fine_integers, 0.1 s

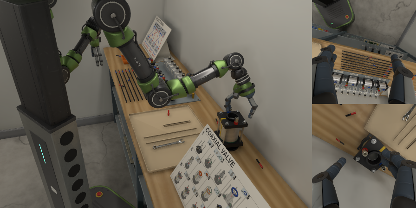R 483 -580 1098, -1 0 -100, -5 100 0, 85, tips 0 -53 146, 12 50 147, -12 50 147. L 414 319 1123, 0 0 -100, 42 91 0, 126, tips 0 75 145, 12 -74 147, -12 -74 147. Base. Camera -518 -900 1780, 65 52 -55, 63 -78 1
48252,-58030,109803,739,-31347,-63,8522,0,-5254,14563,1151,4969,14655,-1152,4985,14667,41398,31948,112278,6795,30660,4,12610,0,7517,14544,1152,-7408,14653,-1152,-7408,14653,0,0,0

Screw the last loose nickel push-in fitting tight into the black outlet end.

48086,-58169,109009,7253,-30565,20,6444,0,-4054,14563,1152,3769,14655,-1151,3785,14667,41411,31954,112272,6795,30660,8,12610,0,7519,14542,1151,-7410,14652,-1151,-7410,14652,11,-12,3
